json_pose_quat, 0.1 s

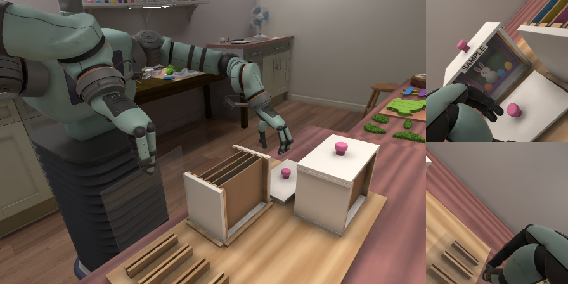R 586 -219 1014, 5 2 -100, 98 -20 5, 0, tips 12 33 104, 14 45 106, 5 37 57. L 611 170 877, 0 0 -100, -99 12 0, 38, tips 13 -14 104, 18 -64 105, 4 -65 105. Base. Camera 877 -419 1207, -56 70 -43, 80 60 -7
{"right": {"position": [0.586, -0.219, 1.014], "rotation": [0.011, 0.773, 0.634, 0.025], "gripper": 0.000, "thumb": [0.012, 0.033, 0.104], "index": [0.014, 0.045, 0.106], "middle": [0.005, 0.037, 0.057]}, "left": {"position": [0.611, 0.170, 0.877], "rotation": [0.001, 0.664, -0.748, 0.000], "gripper": 0.038, "thumb": [0.013, -0.014, 0.104], "index": [0.018, -0.064, 0.105], "middle": [0.004, -0.065, 0.105]}, "base": [0.000, 0.000, 0.000]}

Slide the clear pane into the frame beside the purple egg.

{"right": {"position": [0.585, -0.208, 1.047], "rotation": [0.004, 0.773, 0.634, 0.028], "thumb": [0.013, 0.039, 0.103], "index": [0.015, 0.039, 0.104], "middle": [0.005, 0.037, 0.058]}}
